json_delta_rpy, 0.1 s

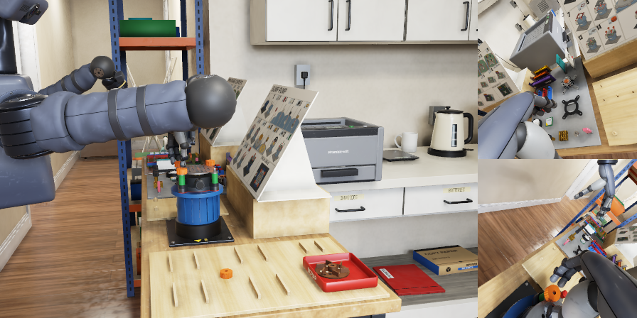R 452 -28 193, 1 3 -100, 5 100 3, 30, tips 15 24 124, 24 69 125, 6 70 126, -10 40 66, -21 39 59. L 472 304 240, 0 0 -100, -100 0 0, 96, tips 15 12 123, 21 -106 124, 4 -106 125, -13 -107 122, -28 -104 102. Base. Camera -62 -1149 446, 52 83 -20, 85 -53 -1

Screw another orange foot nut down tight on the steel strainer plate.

{"right": {"rotation": {"roll": 0.0, "pitch": -0.1, "yaw": 11.2}}}
